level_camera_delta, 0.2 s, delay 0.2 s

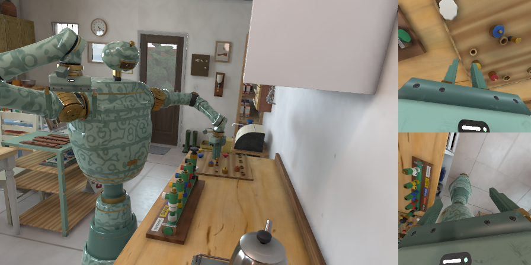R -382 177 759, 0 100 0, -90 0 -43, 110. L 141 500 1360, 0 100 0, 64 0 77, 30. Base. Camera 619, 2 26 97, 100 -8 0

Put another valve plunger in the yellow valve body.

R500500500 L517519596500494500500 B500500500
